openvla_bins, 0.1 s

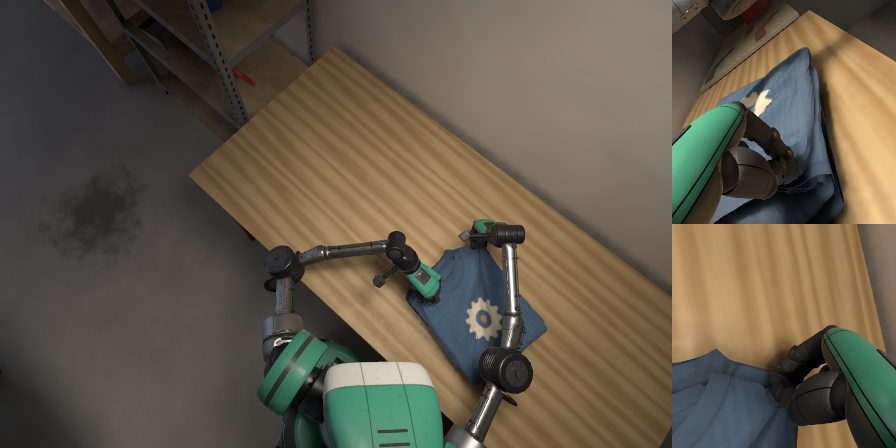R 434 67 1231, 6 62 78, 0 -78 63, 0, tips 17 47 121, 23 57 126, 5 56 124, -13 51 122, -28 53 109. L 255 216 1181, 14 48 87, -75 -52 41, 0, tips 13 -56 117, 20 -43 120, 5 -63 128, -12 -50 121, -27 -52 110. Base. Camera 2077, 0 -31 -95

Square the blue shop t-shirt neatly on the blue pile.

127 127 131 127 129 128 0 128 128 128 128 128 128 128 128 128 128 128 128 128 128 128 127 128 130 125 131 127 0 128 128 128 128 128 128 128 128 128 128 128 128 128 128 128 128 128 128
